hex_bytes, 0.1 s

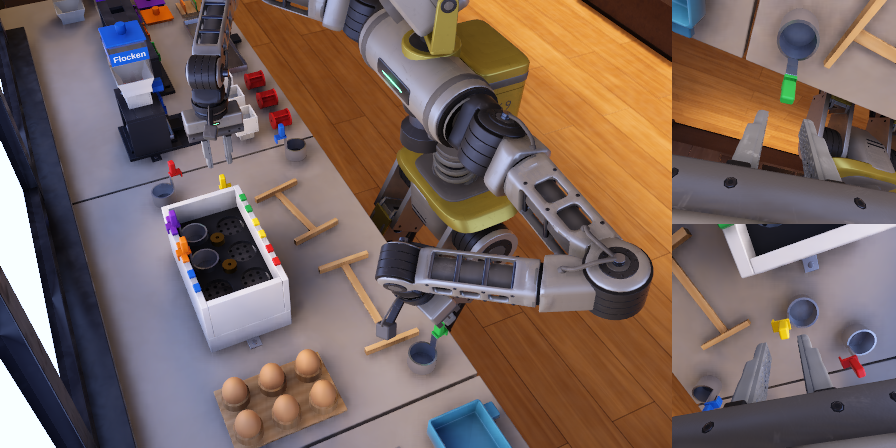R -244 918 1091, 0 100 0, -94 0 -35, 29. L 173 928 709, 40 87 29, -58 0 81, 33. Base. Camera 1070, 0 71 70, 100 0 0

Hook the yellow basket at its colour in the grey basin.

7FC7FE82F800800800BCA800800800800800800B29800800800
